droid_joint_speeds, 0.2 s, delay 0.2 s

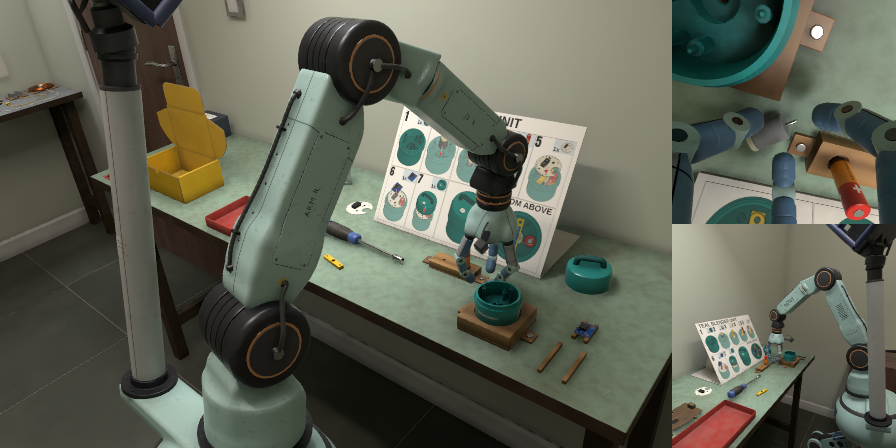R joints 12 16 106 5 48 -94, 432 -87 46, -2 3 -100, 20 98 2, 38, tips 0 -25 147, 27 15 147, -22 12 147. Torso joints 146. Base. Camera -364 -526 687, 60 63 -50, 68 -73 -10

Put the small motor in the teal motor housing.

[0.01, 0.02, -0.05, -0.02, -0.01, -0.59, 0.74, 0.000, 0.000, 0.000, 0.000, 0.000, 0.000, 0.000, 0.000, 0.000, 0.000, 0.000, 0.000, 0.00]
